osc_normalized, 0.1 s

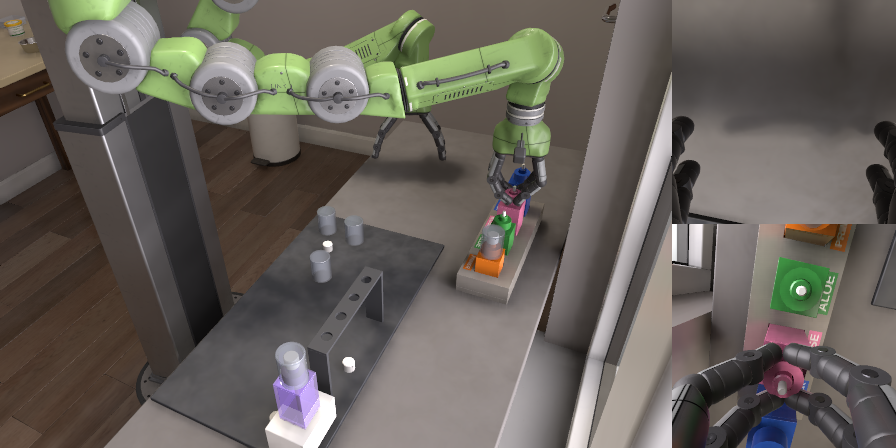R 666 42 867, 0 0 -100, -100 -6 0, 0, tips 19 -8 145, 18 7 145, -18 7 145, -18 -7 145. L 427 234 818, 3 -17 -99, 99 17 0, 126, tips 18 74 147, 18 -74 147, -18 -74 147, -18 74 147. Base. Camera 687 -863 1453, -31 74 -59, 94 34 -6

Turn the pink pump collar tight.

[-0.002, -0.002, 0.000, 0.002, 0.000, -0.352, 1.00, 0.000, 0.000, 0.000, 0.000, 0.000, 0.000, 0.000, 0.000, 0.000, 0.000, 0.000, 0.000, 0.000, 0.000, 0.000, 0.000, 0.000, 0.000, -1.00, 0.000, 0.000, 0.000, 0.000, 0.000, 0.000, 0.000, 0.000, 0.000, 0.000, 0.000, 0.000, 0.000, 0.000, 0.000]
